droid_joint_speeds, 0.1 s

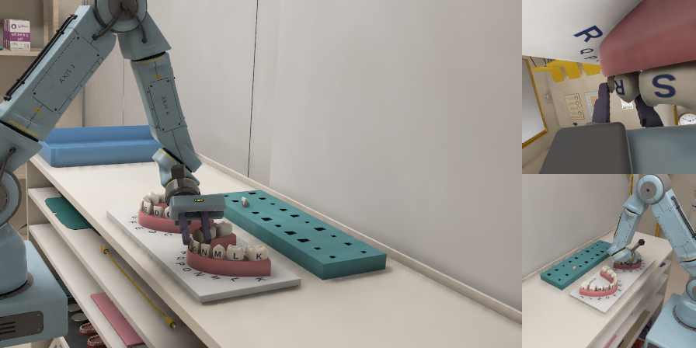R joints -6 31 -4 132 -82 70 -39, 398 -137 64, -20 -80 -57, 97 -24 0, 28. Torso joints 495. Base. Camera -86 -1200 471, 50 84 -23, 87 -50 6

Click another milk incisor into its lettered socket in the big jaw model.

[-0.07, -0.18, 0.09, -0.15, 0.22, 0.18, -0.39, 0.61, 0.000, 0.000, 0.000, 0.00]
